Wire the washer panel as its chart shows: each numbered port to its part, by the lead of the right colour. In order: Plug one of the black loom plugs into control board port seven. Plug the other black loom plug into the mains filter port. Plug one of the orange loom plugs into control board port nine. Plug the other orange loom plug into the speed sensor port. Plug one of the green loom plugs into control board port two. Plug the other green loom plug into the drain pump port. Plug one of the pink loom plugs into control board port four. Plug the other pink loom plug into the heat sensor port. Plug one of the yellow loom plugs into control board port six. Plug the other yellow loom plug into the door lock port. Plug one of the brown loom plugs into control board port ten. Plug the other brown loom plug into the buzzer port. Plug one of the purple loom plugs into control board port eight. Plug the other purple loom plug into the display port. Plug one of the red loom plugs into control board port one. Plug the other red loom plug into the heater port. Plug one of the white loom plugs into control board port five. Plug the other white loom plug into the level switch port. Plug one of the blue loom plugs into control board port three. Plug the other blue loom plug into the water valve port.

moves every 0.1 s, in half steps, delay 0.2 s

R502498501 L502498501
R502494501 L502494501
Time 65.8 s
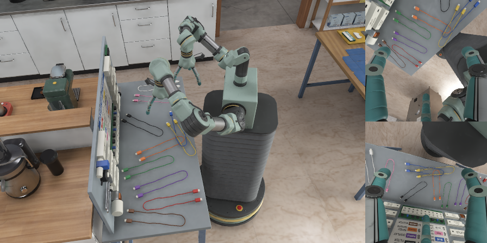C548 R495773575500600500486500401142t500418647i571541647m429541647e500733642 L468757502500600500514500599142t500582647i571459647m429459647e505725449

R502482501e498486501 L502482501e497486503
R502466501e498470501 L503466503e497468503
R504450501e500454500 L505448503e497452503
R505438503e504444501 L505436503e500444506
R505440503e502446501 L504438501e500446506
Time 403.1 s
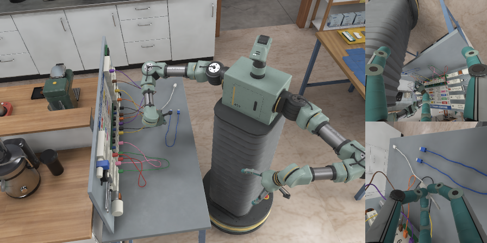C548 R450840559508573568488568428006t500495642i513504645m486504645e445767583 L572804425459585533479527406142t500582647i571459647m429459647e665751417

R462506478502454501500
R462506478502454501500m537493471
R462506478502454501500
R462506478502454501500
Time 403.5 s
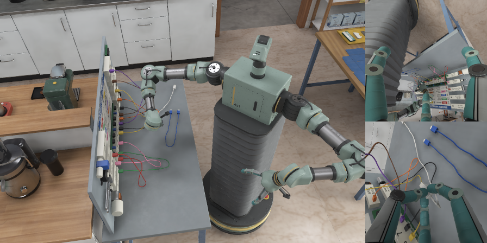C548 R442841554488572569508570429006t500495642i513504645m486504644e444770578 L572804425459585533479527406142t500582647i571459647m429459647e666751417

R462506478502454501500
R462506478502454501500
R463506480504454501500t500500501
R461506482504454501500
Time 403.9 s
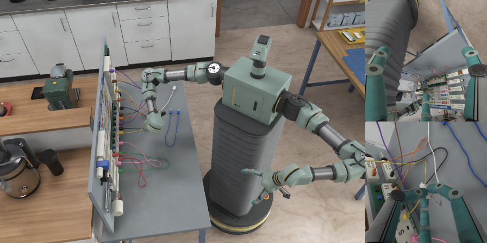C548 R435843550469570564528571435006t500495642i513504645m486504644e445773576 L572804425459585533479527406142t500582647i571459647m429459647e666751417

R463506482503454503500
R464506484503454503500
R464506484503454503500m537493472
R464506486503454503500i464493472
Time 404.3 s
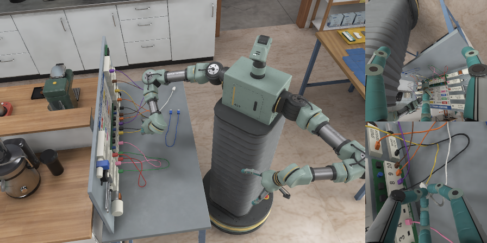C548 R427844546451568554544573448006t500495642i513504645m486504644e446777578 L572804425459585533479527406142t500582647i571459647m429459647e666751417

R466506485503454503500t500499500
R467506487503454503500m536494473
R467506487503454503500i464494473
R467506487501454504500t500501500i463493471m537493471
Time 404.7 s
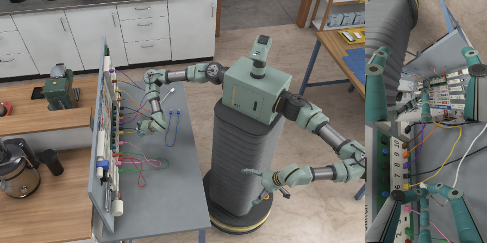C548 R420846543437566540556575464006t500495642i513503645m486504644e448779583 L572804425459585533479527406142t500582647i571459647m429459647e666751417

R467506489501454504500
R470506490501454504500
R470506492501454504500
R470508492501452504500
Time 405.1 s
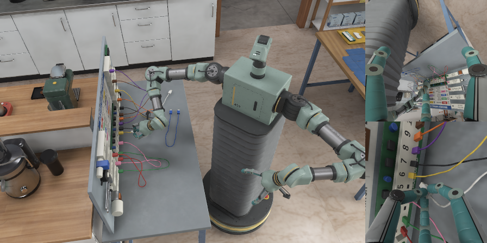C548 R414848540427565521562576481006t500495642i513504645m486504644e449777589 L572804425459585533479527406142t500582647i571459647m429459647e666751417

R469508493501454504500t500500501
R466510491499454504500
R462512491499462504500m538493471
R458516494499470502500
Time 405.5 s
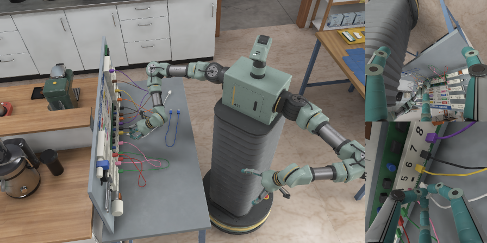C548 R407849537422563500563578500006t500495642i513504645m486504644e450773596 L572804425459585533479527406142t500582647i571459647m429459647e665751417

R467514495498482501500
R483506499m537493471
R498500501500498500500m537493472
Ri463493472
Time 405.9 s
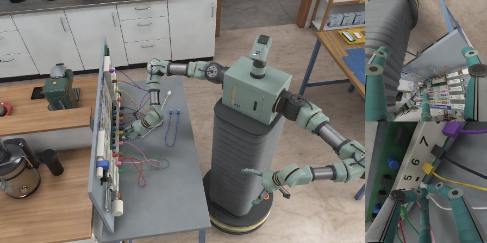C548 R401852536422562489561579509006t500495642i513504645m486504644e451772597 L571804425459585533479527406142t500582647i571459647m429459647e665751417

R502496501
hold
hold
R494496500499500498500
R485494498
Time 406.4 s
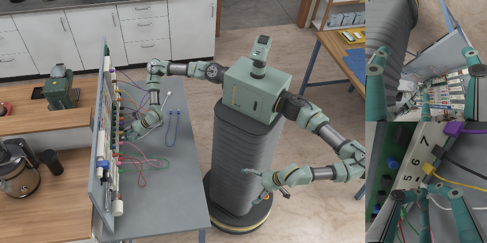C548 R401852536422562489561579509006t500495642i513504645m486504645e451772597 L572804425459585533479527406142t500582647i571459647m429459647e665751417

R479494498499500498500i464494472
R481494499501500498500
R483496499m537494472
R485496498t500499501
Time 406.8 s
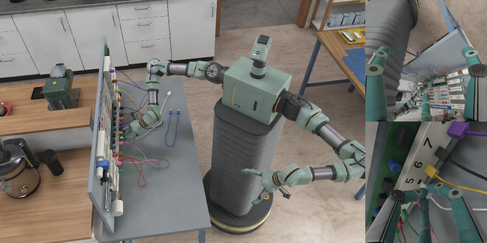C548 R398852535423563489562578509006t500495642i513504645m486504644e451772597 L572804425459585533479527406142t500582647i571459647m429459647e665751417

R485498498
R487496500i463493472m537493472
R490496501
R492496500i463493471m537492471
